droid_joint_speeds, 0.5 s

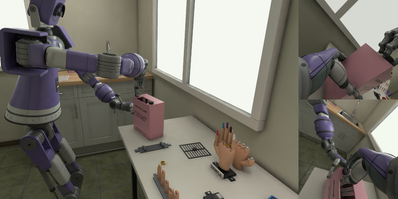R joints 92 18 -92 81 99 -50 -28, 469 86 238, 0 -1 -100, 9 100 -1, 29, tips 15 24 124, 24 69 125, 7 69 125, -10 40 65. L joints 38 42 -71 74 56 32 82, 493 107 113, 32 -94 -9, -95 -32 0, 96, tips 15 14 122, 21 -104 125, 4 -98 127, -13 -98 123. Torso joints 524. Base. Camera 348 -1075 607, 16 93 -33, 99 -16 0

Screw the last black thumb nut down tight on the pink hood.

[-0.09, -0.49, 0.27, -1.00, 0.43, -0.99, -1.71, 0.69, 0.000, 0.000, 0.000, 0.000, 0.000, 0.000, 0.000, 0.000, 0.000, 0.000, 0.000, 0.002, 0.00, 0.00, 0.00, 0.01, 0.00, -0.01, -0.01, 0.11, 0.000, 0.000, 0.000, 0.000, 0.000, 0.000, 0.000, 0.000, 0.000, 0.000, 0.000, 0.000, 0.000, 0.000, 0.000, 0.000]
